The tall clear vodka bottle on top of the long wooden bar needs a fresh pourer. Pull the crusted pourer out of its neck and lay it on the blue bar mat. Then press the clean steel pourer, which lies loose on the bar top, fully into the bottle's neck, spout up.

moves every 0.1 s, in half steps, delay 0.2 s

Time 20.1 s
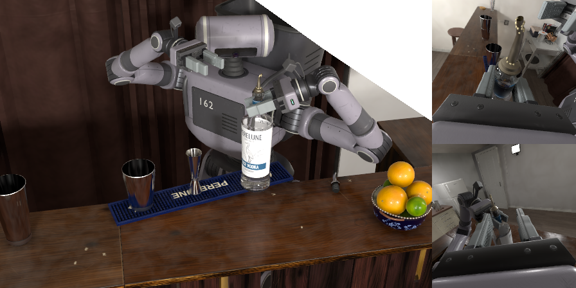C532 R501676628566505425425500434047e421713712 L518695613406534495495500600034e610735628

R534502496
R514500499498502498500 L502496502
R504500500
hold
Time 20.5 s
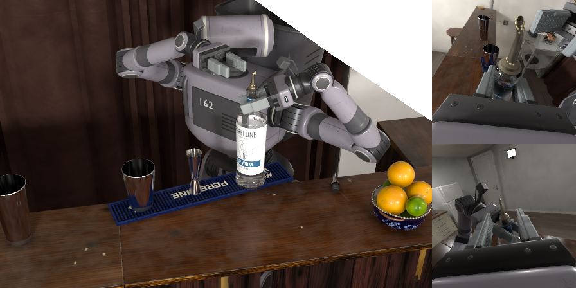C532 R514676626562502421421500438047e429707710 L515695616406534495495500600034e608734627

hold
hold
hold
R498498502
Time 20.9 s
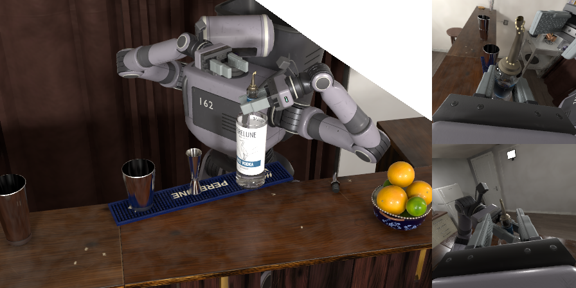C532 R514676626562501421421500438047e429707710 L515695616406534495495500600034e609734627

hold
hold
hold
R504500496500500500497
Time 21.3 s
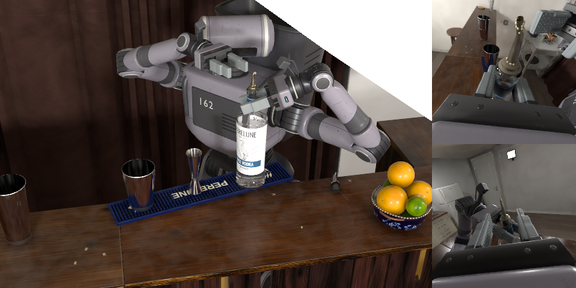C532 R514676626562501421421500438047e429707710 L515695616406534495495500600034e609734627

R511500489500500500491
R523502477
R530502469500500500484
R532502466
